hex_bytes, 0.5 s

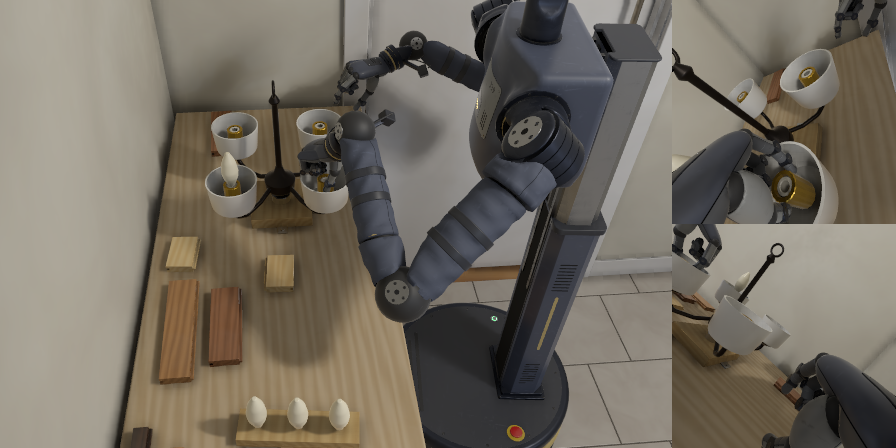R 33 932 1417, -48 85 -23, -77 -53 -36, 32, tips 15 14 124, 15 79 126, 6 44 74, -10 40 66, -21 39 60. L -18 896 1067, 0 100 0, 65 0 -76, 11, tips 1 -29 124, 27 -65 126, 7 -45 70, -10 -42 61, -21 -41 56. Base. Camera 1894, 0 69 72, 100 0 0

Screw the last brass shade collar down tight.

800800800800800800AA9800800800800800800800800800800800800800800800800800800800800800E4A7649108398896FB851800800800800800800800800800800800800
